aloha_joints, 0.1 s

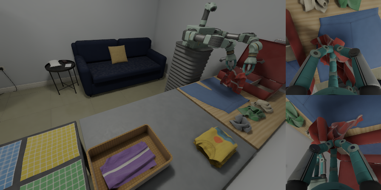R joints 96 16 -99 115 -141 87 142, 494 34 1043, 42 21 -88, -45 89 -1, 2, tips 0 -6 148, 8 7 148, -9 6 148. L joints 95 24 -98 86 -119 80 -29, 619 73 1042, 30 -17 -94, 30 -92 26, 0, tips 0 10 148, 4 -4 147, -6 -5 148. Torso joints 438. Base. Camera 970 -1331 1492, -65 45 -61, 51 86 8
[1.666, 0.426, -1.715, 1.508, -2.075, 1.396, -0.502, 0.00, 0.000, 0.010, 0.148, 0.004, -0.004, 0.147, -0.006, -0.005, 0.148, 1.682, 0.285, -1.735, 2.013, -2.469, 1.523, 2.482, 0.02, 0.000, -0.006, 0.148, 0.008, 0.007, 0.148, -0.009, 0.006, 0.148, 0.438, 0.000, 0.000, 0.000]

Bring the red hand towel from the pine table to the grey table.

[1.718, 0.466, -1.697, 1.581, -2.089, 1.461, -0.352, 0.33, 0.000, -0.023, 0.124, -0.030, 0.018, 0.111, 0.032, 0.018, 0.109, 1.760, 0.309, -1.720, 2.037, -2.364, 1.525, 2.333, 0.34, 0.000, 0.027, 0.123, -0.031, -0.018, 0.110, 0.029, -0.017, 0.111, 0.438, 0.000, 0.000, 0.000]
